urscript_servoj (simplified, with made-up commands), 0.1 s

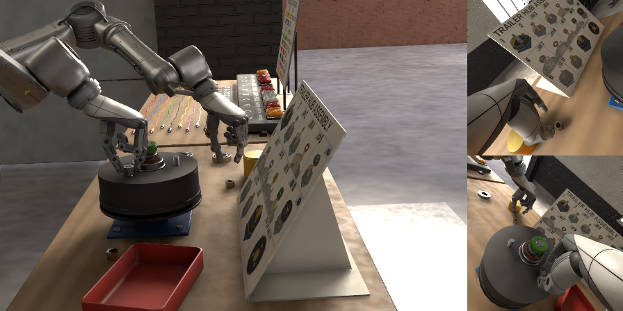R joints 113 56 -99 133 66 -65 97, 563 -45 141, 0 -1 -100, 98 20 0, 5, tips 16 36 134, 17 67 135, 7 48 72, -11 44 64. L joints 101 61 -104 98 85 -35 36, 750 187 78, 0 -1 -100, -87 49 0, 17, tips 15 -27 134, 16 -74 135, 7 -47 80, -11 -43 71. Torso joints 544. Base. Camera 789 -1104 487, -2 95 -30, 100 1 -4
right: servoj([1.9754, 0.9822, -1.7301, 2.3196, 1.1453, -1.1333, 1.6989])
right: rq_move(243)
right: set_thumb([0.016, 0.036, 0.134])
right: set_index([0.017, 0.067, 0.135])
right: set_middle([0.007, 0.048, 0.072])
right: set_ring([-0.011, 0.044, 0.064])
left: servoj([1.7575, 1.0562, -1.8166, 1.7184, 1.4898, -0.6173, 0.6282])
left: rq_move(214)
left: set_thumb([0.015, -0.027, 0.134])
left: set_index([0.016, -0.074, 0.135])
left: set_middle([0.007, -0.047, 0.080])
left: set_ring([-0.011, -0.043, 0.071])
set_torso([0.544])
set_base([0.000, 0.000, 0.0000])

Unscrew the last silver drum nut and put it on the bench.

right: servoj([1.9236, 1.0592, -1.7098, 2.3070, 1.1527, -0.9212, 1.3559])
right: rq_move(255)
right: set_thumb([0.016, 0.040, 0.133])
right: set_index([0.018, 0.062, 0.134])
right: set_middle([0.007, 0.048, 0.073])
left: servoj([1.7581, 1.0575, -1.8163, 1.7192, 1.4907, -0.6175, 0.6273])
